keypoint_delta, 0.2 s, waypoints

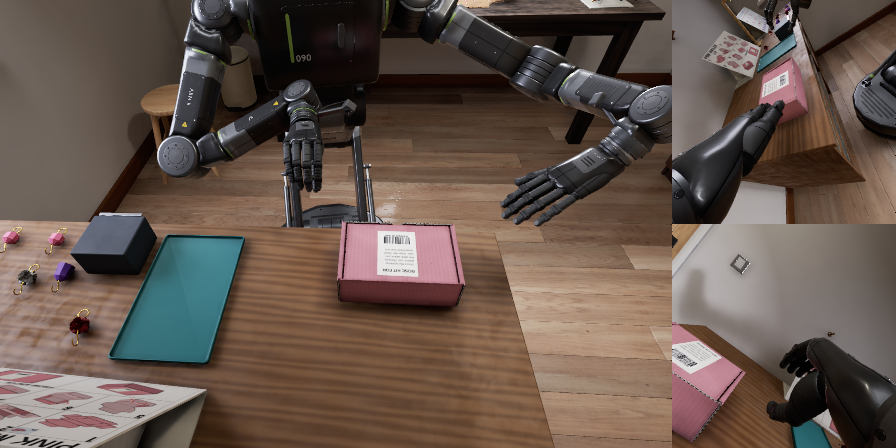R -62 507 571, 5 71 -70, 5 -71 -71, 52, tips 15 13 124, 21 80 125, 4 81 126, -13 81 122, -27 83 109. L 392 540 520, -3 100 -1, 97 4 24, 29, tips 55 -104 75, 27 -143 97, 4 -153 101, -17 -145 97, -40 -123 85. Base. Camera 1454, -3 74 67, 100 4 0

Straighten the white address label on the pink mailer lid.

done
